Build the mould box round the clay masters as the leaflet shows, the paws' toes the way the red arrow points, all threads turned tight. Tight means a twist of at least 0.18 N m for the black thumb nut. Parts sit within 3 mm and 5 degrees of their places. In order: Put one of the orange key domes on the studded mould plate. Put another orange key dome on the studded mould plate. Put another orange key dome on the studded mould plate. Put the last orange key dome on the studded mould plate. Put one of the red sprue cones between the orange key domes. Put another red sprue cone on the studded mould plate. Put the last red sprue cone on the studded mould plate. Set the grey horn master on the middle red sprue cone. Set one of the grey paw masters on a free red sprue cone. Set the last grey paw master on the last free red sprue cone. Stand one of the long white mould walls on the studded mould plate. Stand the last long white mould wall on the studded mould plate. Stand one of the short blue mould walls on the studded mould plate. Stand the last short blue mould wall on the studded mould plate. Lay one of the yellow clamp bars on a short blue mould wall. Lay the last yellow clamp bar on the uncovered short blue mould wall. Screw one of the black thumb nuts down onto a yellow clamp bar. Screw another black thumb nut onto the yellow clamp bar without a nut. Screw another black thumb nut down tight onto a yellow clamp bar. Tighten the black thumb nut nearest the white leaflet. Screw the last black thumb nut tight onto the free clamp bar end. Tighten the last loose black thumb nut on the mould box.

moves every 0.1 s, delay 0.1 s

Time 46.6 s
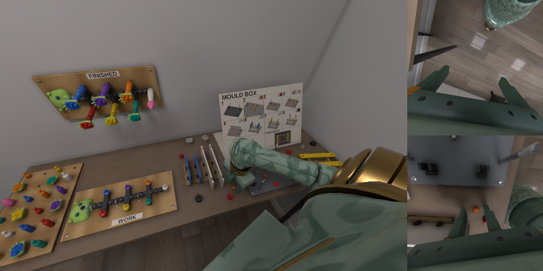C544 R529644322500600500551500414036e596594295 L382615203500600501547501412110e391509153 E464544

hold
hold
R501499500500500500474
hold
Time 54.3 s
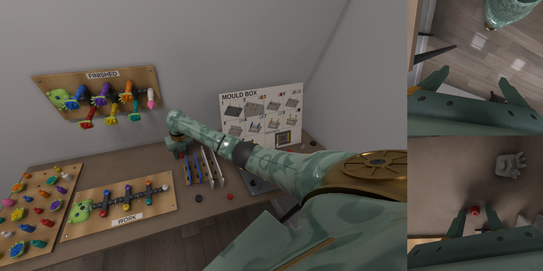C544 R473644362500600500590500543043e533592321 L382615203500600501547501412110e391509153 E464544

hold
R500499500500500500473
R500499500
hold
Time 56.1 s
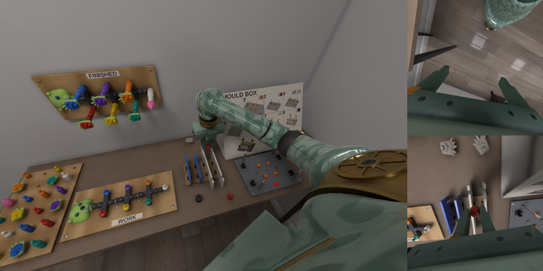C544 R506619354499600501593501536022e567585326 L382615203500600501547501412110e391509153 E464544

R551502483499504500500e552489481
R551505483499503500500e551488476
R551507482499503499500e549485472
R551508483500503499500e546484468
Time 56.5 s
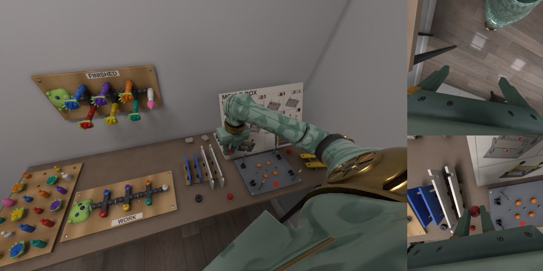C544 R527620347499600500595501531022e589581317 L382615203500600501547501412110e391509153 E464544

R550510484500502499500e541489463
R550514487500502499500e532499457
R550517491e523510452
R549520496e513518453
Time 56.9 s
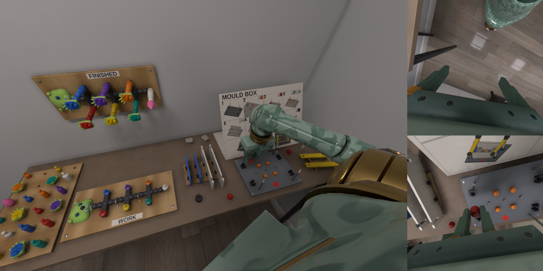C544 R548625340499600500596501528022e606578301 L382615203500600501547501412110e391509153 E464544

R546523501e504521458
R537523505
R526519507
R514511505
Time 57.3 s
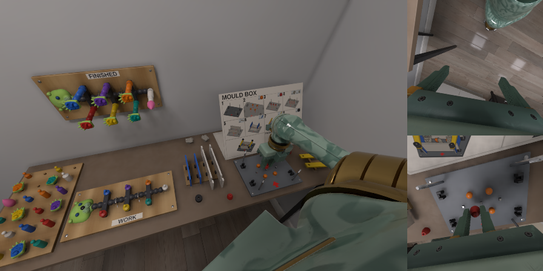C544 R565634341499600500596501528022e609586284 L382615203500600501547501412110e391509153 E464544

R505504501
hold
hold
R500505500499501500500
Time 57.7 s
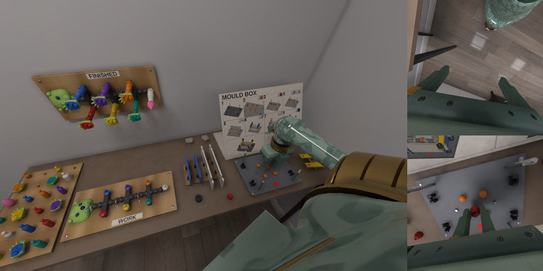C544 R567636342500600500596500528022e608587282 L382615203500600501547501412110e391509153 E464544

R500510500499502500500
R500510500
R500508500
R500508500
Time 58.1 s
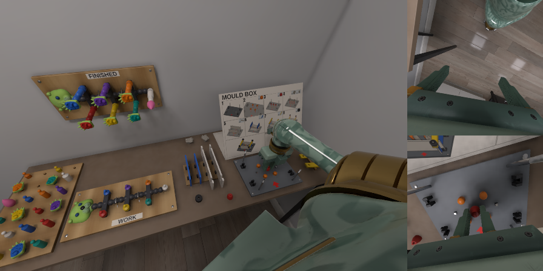C544 R567640342500600499597500526022e607589281 L382615203500600501547501412110e391509153 E464544

R501508500
hold
R500501500
hold
hold
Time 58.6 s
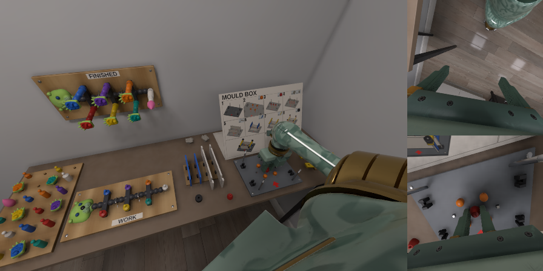C544 R567642342500600499597500526022e606590281 L382615203500600501547501412110e391509153 E464544

R500500500
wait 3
R500500500500500500510
R500500500500500500507
hold
hold
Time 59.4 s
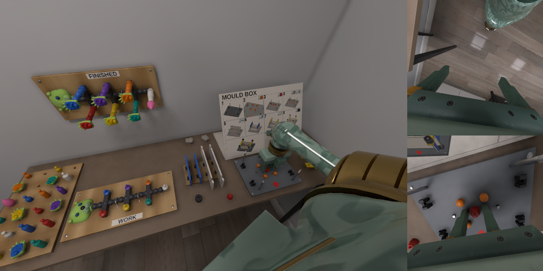C544 R567642342500600499597500526031e606590281 L382615203500600501547501412110e391509153 E464544

R500496500
R500486500
R497477497500499499500
R487475492499495499500
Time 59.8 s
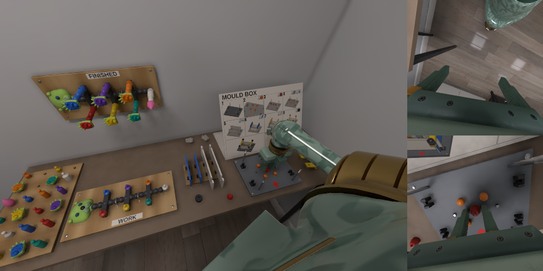C544 R567640342500600499597500526029e607589282 L382615203500600501547501412110e391509153 E464544

R476477486498489498500
R466480480497484497500e503480528
R460485476496481497514e496481535
R458492474495479497500e489484540
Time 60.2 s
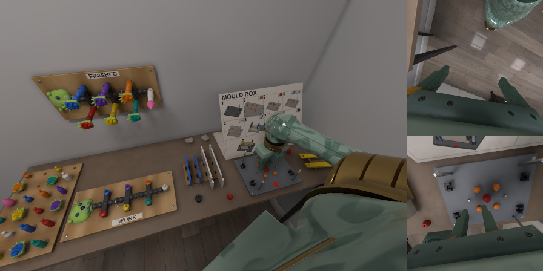C544 R558630336504600498592498540029e611580290 L382615203500600501547501412110e391509153 E464544

R458497472495478496500e481493540
R458501471494478497500e472507535
R459505472494478497500e465520527
R460511473494480498500e460529518
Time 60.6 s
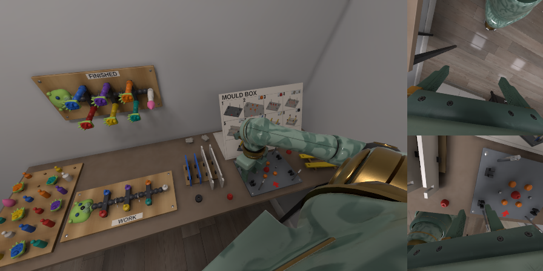C544 R540628325512599493574496567043e603577307 L382615203500600501547501412110e391509153 E464544

R465516475495483499500
R475518480496487499500
R485515487498492499500
R493508494499497500500
